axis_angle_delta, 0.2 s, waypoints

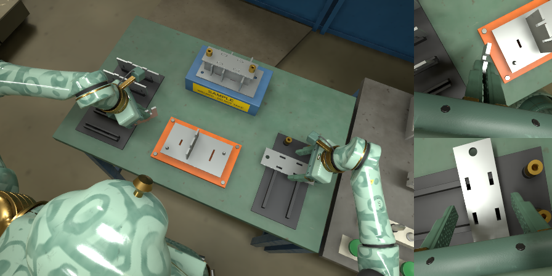R 523 -296 55, 0 42 -91, 100 -1 0, 76. L 459 164 139, 33 -27 -91, -64 -77 0, 4. Base. Camera 176 -101 859, 37 10 -92, 38 -92 5

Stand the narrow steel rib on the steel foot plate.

right position: 0.0 0.0 0.0
left position: 0.0 -2.4 -0.1; rotation: 0.00 0.00 1.00 9.0; gripper: 0.0
